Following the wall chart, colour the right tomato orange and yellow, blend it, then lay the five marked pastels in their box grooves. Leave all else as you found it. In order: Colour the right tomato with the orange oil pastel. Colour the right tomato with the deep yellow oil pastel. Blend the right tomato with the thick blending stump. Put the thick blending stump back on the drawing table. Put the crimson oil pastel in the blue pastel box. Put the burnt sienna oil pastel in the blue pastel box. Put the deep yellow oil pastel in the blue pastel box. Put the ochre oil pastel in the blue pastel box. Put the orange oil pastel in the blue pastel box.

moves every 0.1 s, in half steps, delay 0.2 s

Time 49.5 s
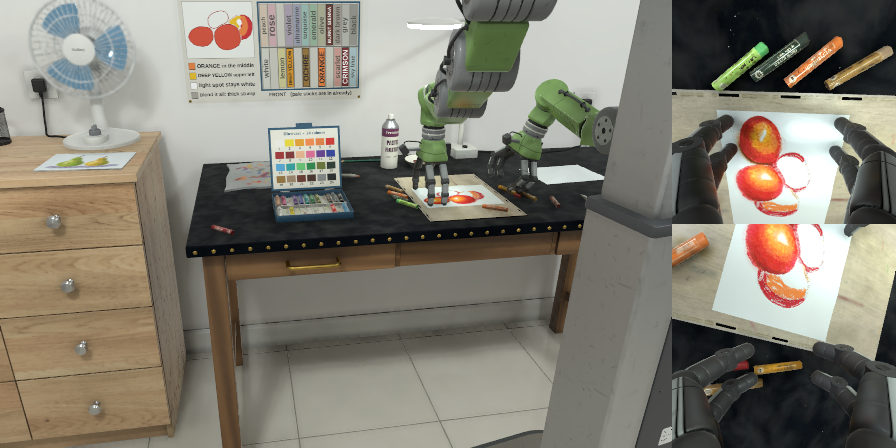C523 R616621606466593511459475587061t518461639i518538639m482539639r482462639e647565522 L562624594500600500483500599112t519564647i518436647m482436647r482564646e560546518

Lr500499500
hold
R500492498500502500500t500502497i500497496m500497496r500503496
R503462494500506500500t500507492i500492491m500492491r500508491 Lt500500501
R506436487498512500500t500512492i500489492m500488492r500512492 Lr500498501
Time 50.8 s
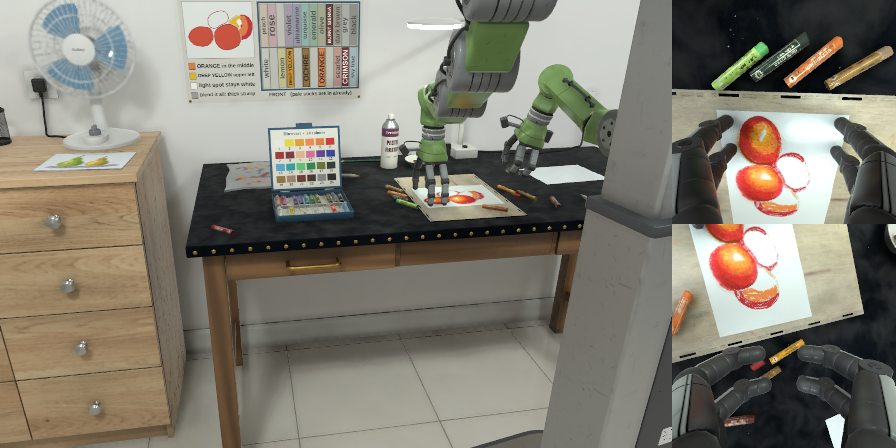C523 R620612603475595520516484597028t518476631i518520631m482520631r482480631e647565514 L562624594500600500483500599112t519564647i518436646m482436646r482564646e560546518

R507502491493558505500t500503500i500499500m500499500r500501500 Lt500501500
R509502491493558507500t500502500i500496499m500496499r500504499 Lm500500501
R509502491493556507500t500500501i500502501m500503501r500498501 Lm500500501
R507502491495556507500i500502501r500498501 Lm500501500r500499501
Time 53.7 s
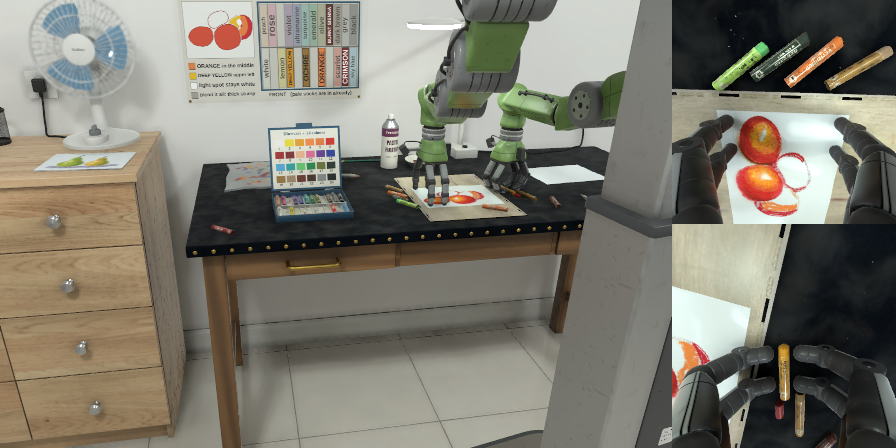C523 R618629608500600500590500544014t518485630i518515631m482515631r482485631e638554535 L562624594500600500483500599112t519564647i518436647m482436646r482564647e560546518

Ri500495500m500495500r500505500
Rt500498501i500499500m500499500r500501500 Lt500500499
Rt500500499i500497498m500497498r500504498 Lr500500501
Rt500503498i500494496m500494496r500507496
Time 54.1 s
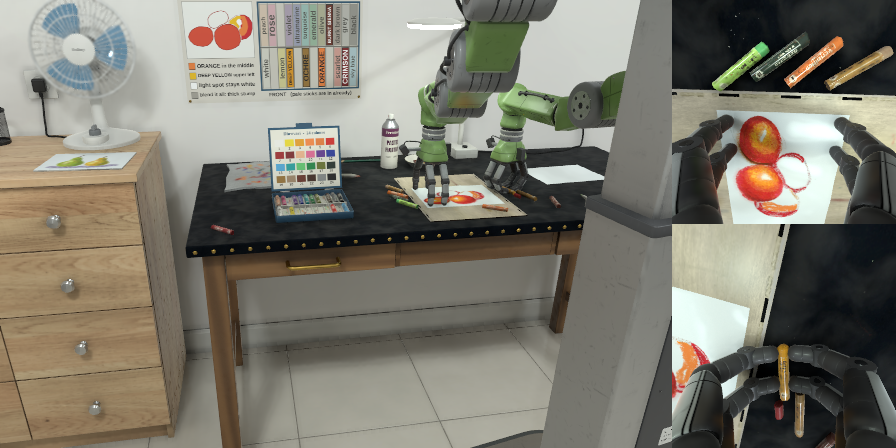C523 R618629609500600500590500544008t518487631i518512631m482512631r482488632e638554535 L562624594500600500483500599112t519564647i518436647m482436646r482564646e560546518

Rt500503497 Lr500500501
Rt500503498
Ri500496498 Lt500500501
hold
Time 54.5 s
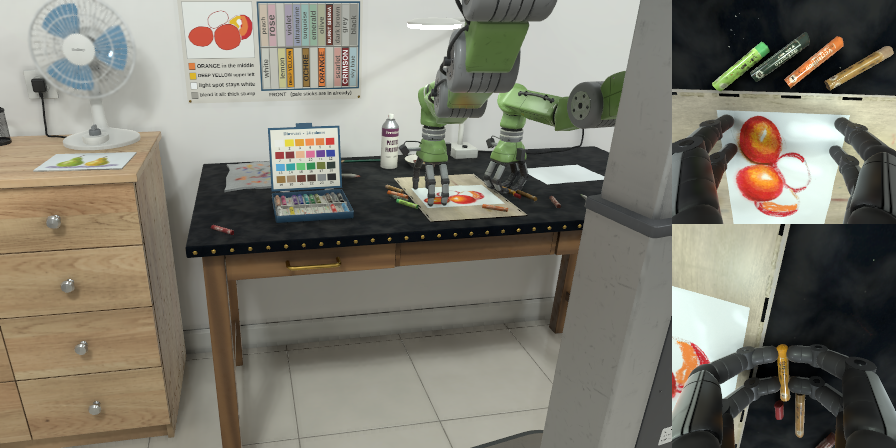C523 R618629608500600500590500544007t518487630i518510630m482511630r482489631e638555535 L562624594500600500483500599112t519564646i518436647m482436646r482564647e560546518

hold
R498474498511502507500t500505497i500492495m500491495r500510494
R490448499520504511500t500508496i500487493m500486492r500514491e515528451 Lm500500501e500502498
R467448497525510517500t500508495i500487492r500515490 Lm500501501r500501500
R439462500525518523500i500488493r500514491 Lt500501499
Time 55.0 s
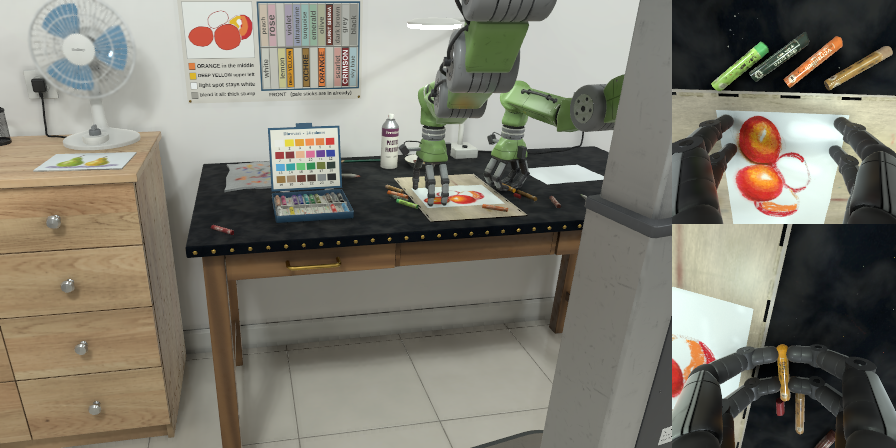C523 R617624609496600507590500543006t518488629i518510629m482511630r482489630e639558529 L562624594500600500483500599112t519564647i518436647m482436646r482563647e560546518

R422478503525522523500
R414488504523524523500 Lr500501500
R417494502521524521500t500507496
R428496502521522517500
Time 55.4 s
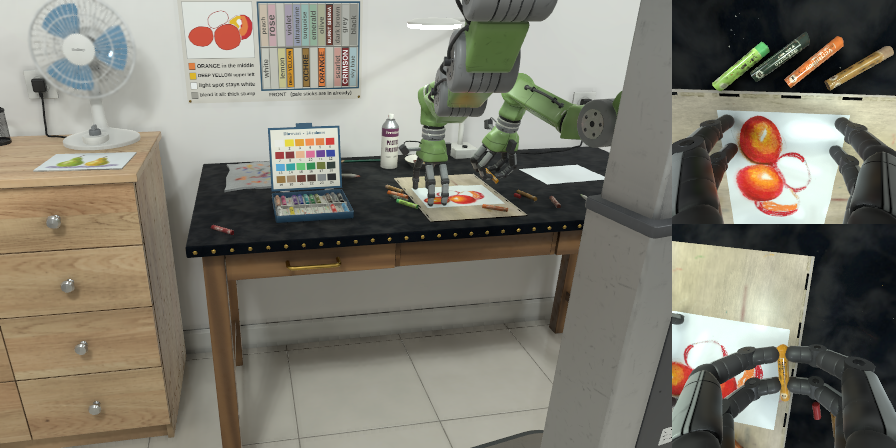C523 R601618610483595527595509529005t518488629i518509629m482510630r482489630e638562520 L562624594500600500483500599112t519564646i518436647m482436647r482564647e560545518

R438496503518520516500
R449496499514516512500
R470496500509508507500
hold
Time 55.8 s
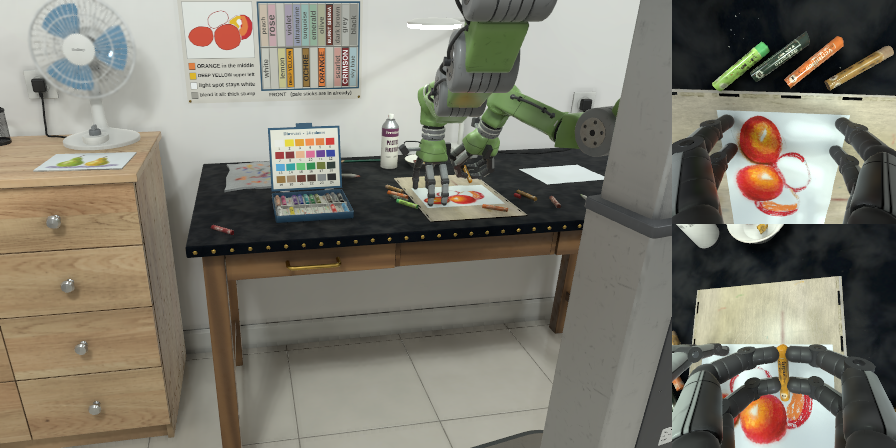C523 R587616611478588542597517516005t518488629i518509629m482510630r482489630e635564516 L562624594500600500483500599112t519565646i518436647m482436647r482564647e560545518

hold
hold
R500500498
Lt500499501
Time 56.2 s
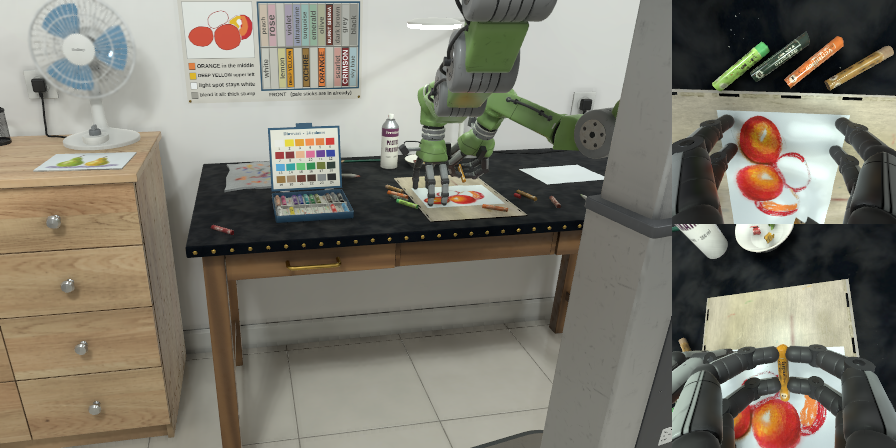C523 R586616611478587544597517516005t518488629i518509629m482510630r482489630e635565515 L562624594500600500483500599112t519565646i518436647m482436647r482564647e560545518

R500500498
Li500502500m500500499
R500500498
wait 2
Lm500500501
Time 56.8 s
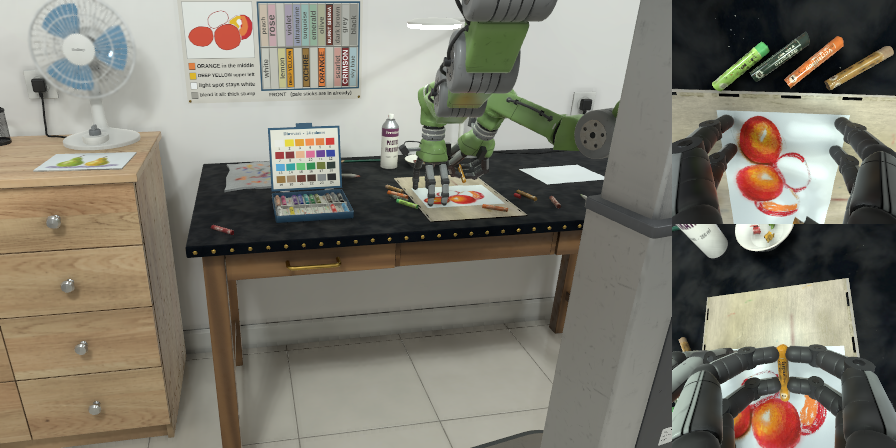C523 R586616611478587544597517516005t518488629i518509629m482510630r482489630e635565515 L562624594500600500483500599112t519564647i518436646m482436646r482564647e560546518

R502512500500502500500
R506530501
R506538503 Lt500500499
R503530504 Lr500502500
R500518500 Li500503502
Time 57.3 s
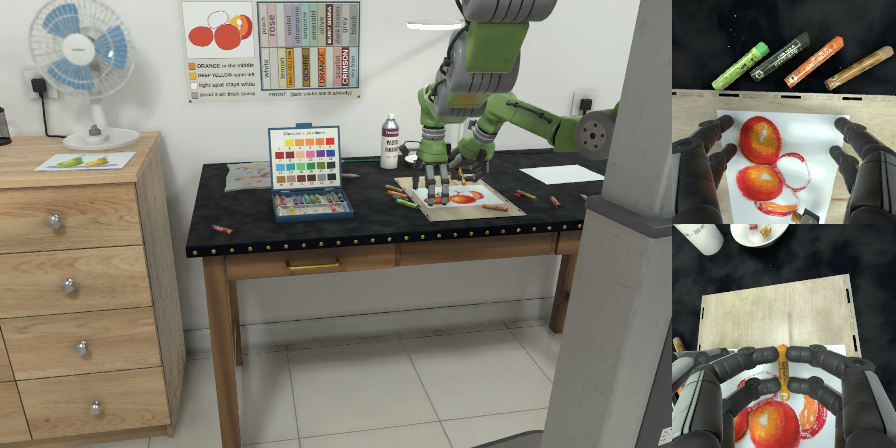C523 R587621611478587544597517515005t518488629i518509629m482510630r482489630e636566515 L562624594500600500483500599112t519564647i518436646m482436646r482564647e560546518

hold
Lt500500501
hold
hold
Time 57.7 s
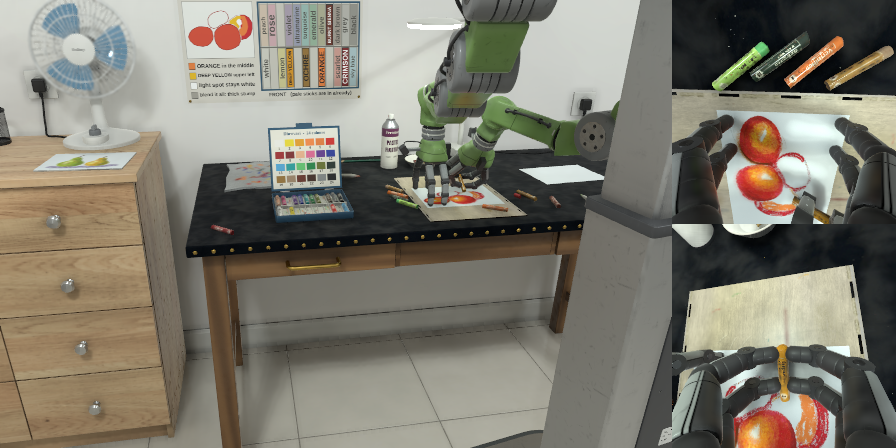C523 R587624612478587544597517515005t518488629i518509629m482510629r482489630e635566515 L562624594500600500483500599112t519564646i518436647m482436647r482564647e560545518

R508504501
R515504504
R521504503 Li500502500
R523502503
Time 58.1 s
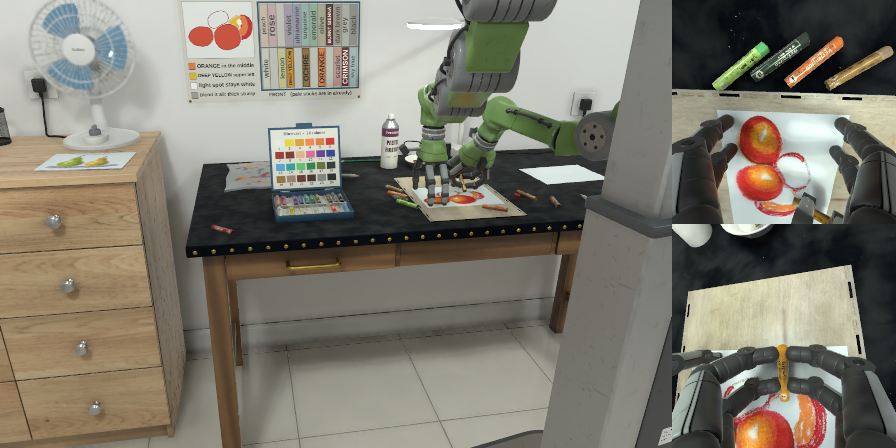C523 R588624612478587544597518515005t518488629i518509629m482510629r482489630e636566515 L562624594500600500483500599112t519564647i518436647m482436647r482564647e560545518

R516500502
R502496498 Lr500502499
R479496491 Lt500500499
R460496485
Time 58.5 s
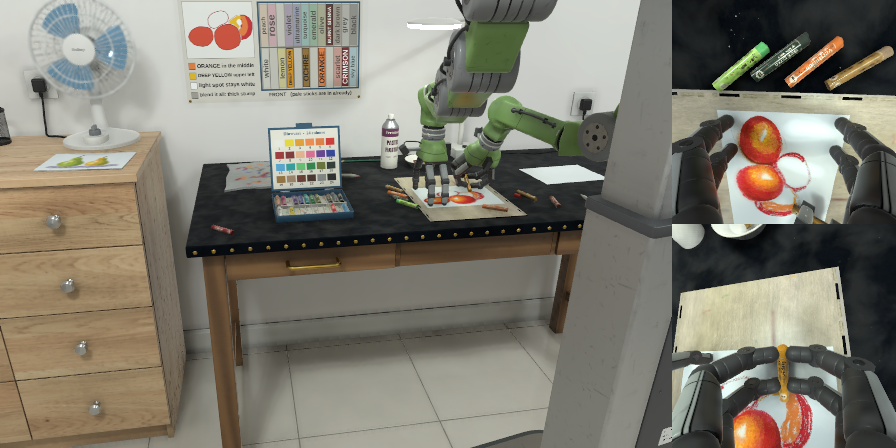C523 R591624612478587544597517515005t518488629i518509629m482510629r482489630e637566515 L562624594500600500483500599112t519564647i518436647m482436647r482564647e560545518

R470500490
R489506495
R508506503 Lt500500501r500502500
R521504507
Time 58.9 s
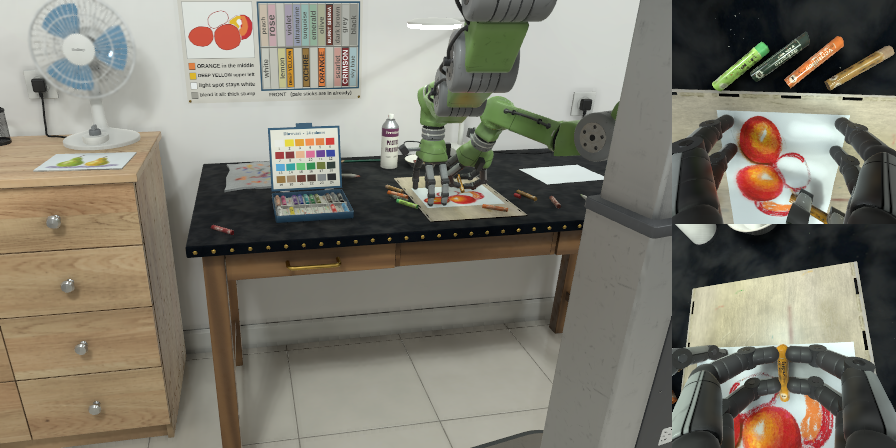C523 R586624611478587544597517515005t518488629i518509629m482510629r482489629e635566515 L562624594500600500483500599112t519564646i518436646m482436647r482564646e560545518

R529504506 Lm500499500
R529502504
R520498501 Lr500501500
R504496499 Lr500499500
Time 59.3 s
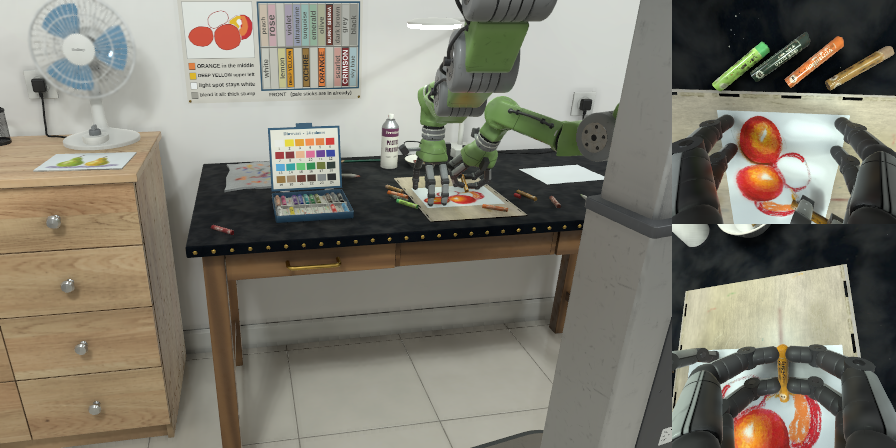C523 R590624612478587544597518515005t518488629i518509629m482510629r482489629e637566515 L562624594500600500483500599112t518564647i518436646m482436647r482565646e560545518

R477496491
R455498484
R466502487
R489506493t500508495i500489494 Lt500500499
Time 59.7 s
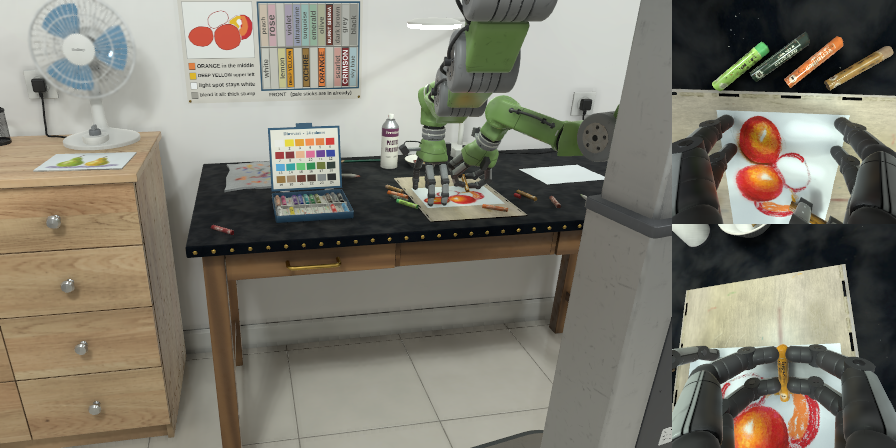C523 R587624610478587544597517515005t518488629i518509629m482510629r482489629e636566514 L562624594500600500483500599112t519564647i518436646m482436646r482565646e560545518

R506504501
R517504506
R521504507
R523504505 Lr500499500
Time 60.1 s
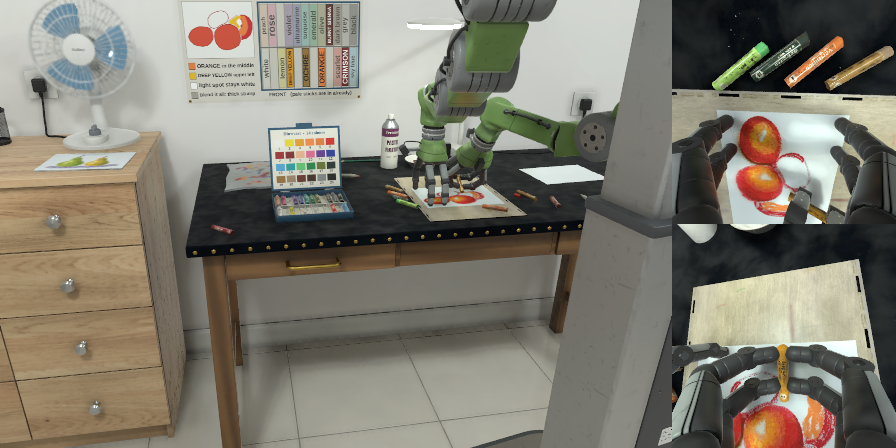C523 R586624610478587544597517515005t518489629i518510629m482510629r482489629e636566514 L562624594500600500483500599112t518564646i518436646m482436647r482565646e560545518

R523502503 Lt500500501r500499501
R522502501 Lr500498501
R516500500
R504496499 Li500503501
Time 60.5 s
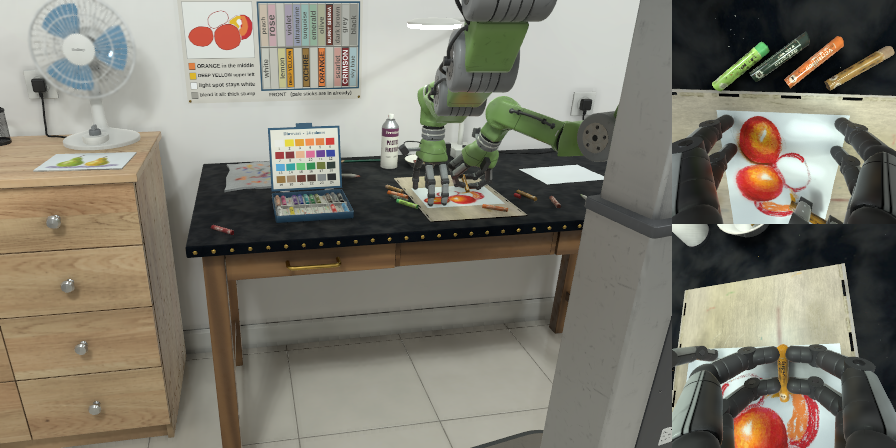C523 R591624612478587544597518515005t518489629i518510630m482510629r482489629e637566514 L562624594500600500483500599112t518564647i518436646m482436647r482565646e560545518

R487496494
R470496490
R464498487
R466500489
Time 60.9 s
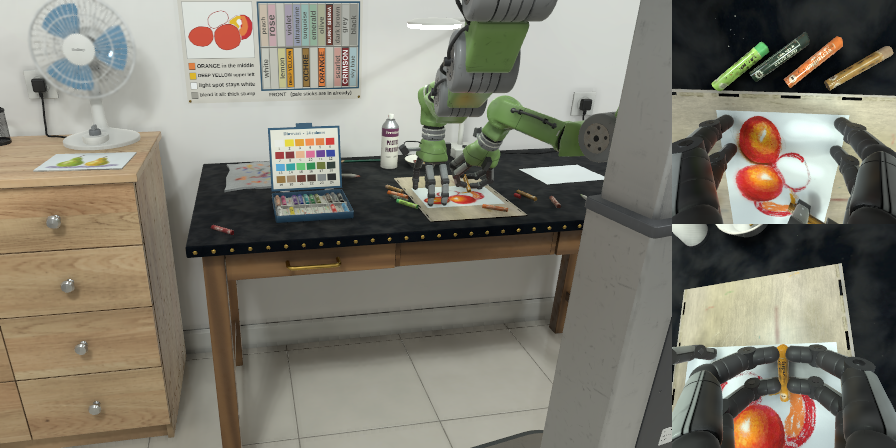C523 R589624610478587544597517515005t518489629i518510629m482510629r482489629e636566514 L562624594500600500483500599112t518564647i518436646m482436646r482564647e560545518

R481504493
R495506497 Lm500501500
R510504503
R521504505 Lt500501499r500498500
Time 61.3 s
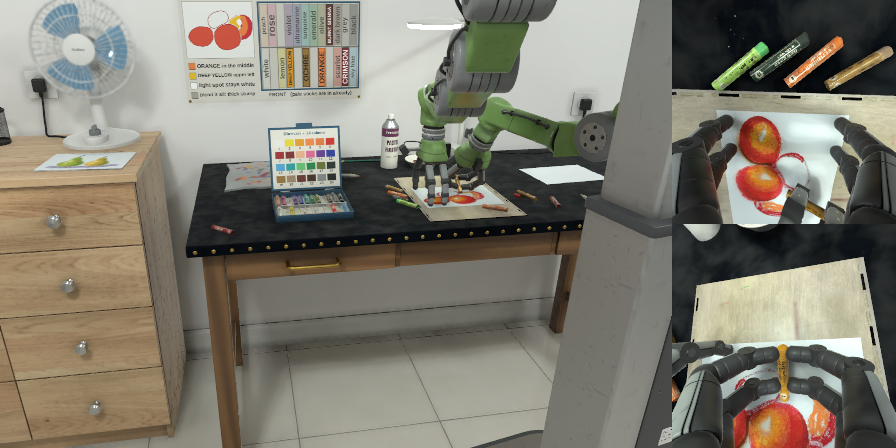C523 R584624609478587544597517515005t518489629i518510629m482510629r482489629e635566514 L562624594500600500483500599112t518564647i518436646m482436646r482564647e560545518

R525504507 Lr500497501
R523502505 Lm500500501
R516500502
R504496499 Lt500499501
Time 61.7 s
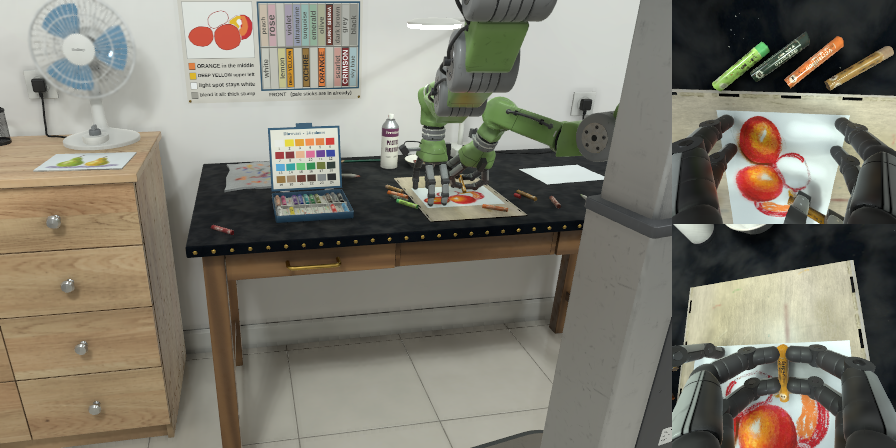C523 R588624610478587544597518515005t518489629i518510630m482510629r482489629e636566514 L562624594500600500483500599113t518565646i518436646m482436646r482565646e560545518

R481496491
R461498483
R470502486
R489506495 Li500504502
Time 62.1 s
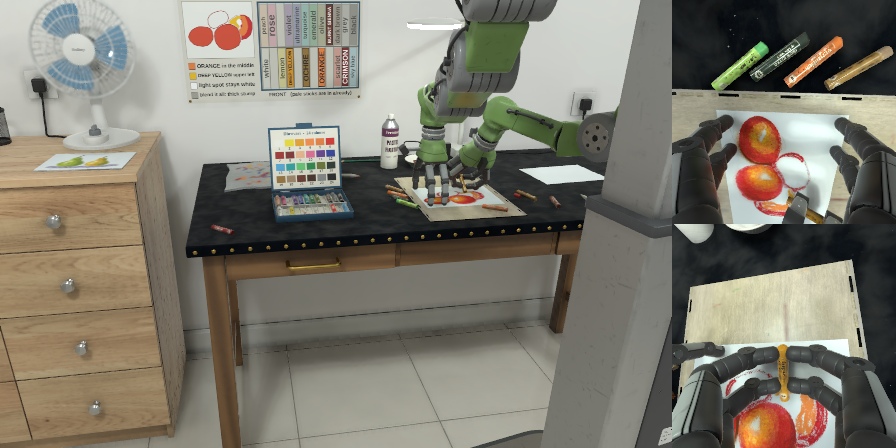C523 R585624609478587544597517515005t518489629i518510629m482510629r482489629e635566513 L562624594500600500483500599113t518564647i518436646m482436647r482564647e560545518

R508504501
R521504505 Lm500501500
R527504506 Li500504501
R525502505
